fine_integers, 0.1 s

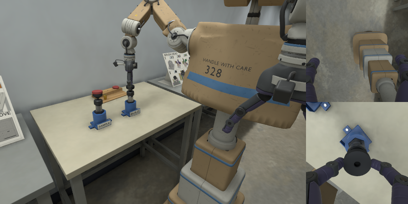R 132 -513 173, -1 0 -100, -72 -69 0, 40, tips 0 -28 146, 0 28 146. L 368 179 309, 0 0 -100, 0 -100 0, 126, tips 0 75 146, 0 -74 147. Base. Camera 701 190 506, -66 -61 -43, -69 72 4
13159,-51299,17312,28877,-12326,-103,4014,0,-2827,14567,0,2847,14629,36792,17917,30929,-31412,-4,38,12610,0,7455,14602,0,-7400,14657,0,0,0

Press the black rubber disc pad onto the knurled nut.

13065,-51212,16325,28894,-12327,-140,2563,0,-696,13880,0,-402,13433,36796,17967,30907,-31406,-5,39,12610,0,7455,14602,0,-7401,14657,-14,19,0
